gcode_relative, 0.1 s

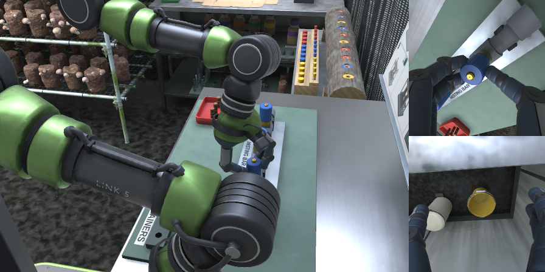R 625 -271 88, 0 0 -100, 100 0 0, 126, tips 0 -75 146, 12 74 147, -12 74 147. L 674 51 114, 25 19 -95, -75 -58 -31, 21, tips 0 19 144, 12 -20 146, -12 -18 146. Base. Camera 728 -549 617, -20 79 -58, 98 21 -4

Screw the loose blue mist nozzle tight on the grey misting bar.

T2 G91 G1 X-0.6 Y0.7 Z0.0 A0.1 B-0.3 C-11.6 S6.0
